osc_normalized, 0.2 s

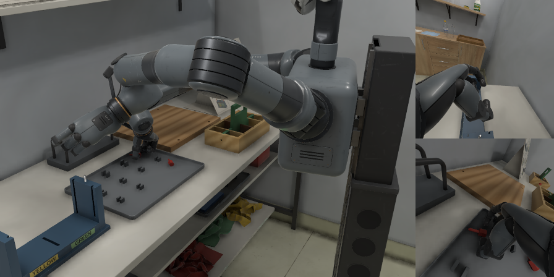R 647 -145 9, 24 3 -97, -7 -100 -5, 16, tips 17 24 107, 26 69 109, 6 44 75, -13 40 67. L 605 323 273, 76 -6 -64, -7 -100 1, 18, tips 17 -22 108, 26 -70 109, 6 -44 75, -13 -40 67. Base. Camera 14 1125 708, 26 -87 -41, -96 -29 1

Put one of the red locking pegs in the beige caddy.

[0.002, 0.000, -0.015, 0.000, 0.000, 0.000, 0.66, 0.000, 0.000, 0.000, 0.000, 0.000, 0.000, 0.000, 0.000, 0.000, 0.000, 0.000, 0.000, 0.000, 0.000, 0.000, 0.000, 0.000, 0.000, 0.62, 0.000, 0.000, 0.000, 0.000, 0.000, 0.000, 0.000, 0.000, 0.000, 0.000, 0.000, 0.000, 0.000, 0.000, 0.000]
